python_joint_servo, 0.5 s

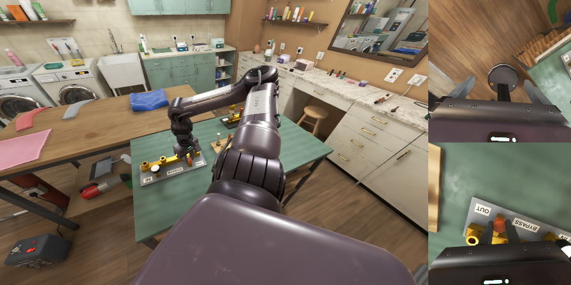R joints 2 100 -20 110 -69 3 130, 353 -468 60, 0 0 -100, 37 93 0, 27. L joints 144 20 -123 96 -75 49 158, 470 100 334, 0 0 -100, 0 -100 0, 110. Torso joints 740. Base. Head -70 44. Camera 82 -79 615, 24 -68 -69, -94 -34 0
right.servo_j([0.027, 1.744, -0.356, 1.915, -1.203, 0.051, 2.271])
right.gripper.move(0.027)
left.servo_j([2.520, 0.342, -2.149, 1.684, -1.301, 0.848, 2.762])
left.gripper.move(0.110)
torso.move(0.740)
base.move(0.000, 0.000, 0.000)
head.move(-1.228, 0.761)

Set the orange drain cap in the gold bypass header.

right.servo_j([0.052, 1.722, -0.366, 1.910, -1.227, 0.039, 2.540])
right.gripper.move(0.042)
left.servo_j([2.521, 0.345, -2.149, 1.686, -1.301, 0.848, 2.763])
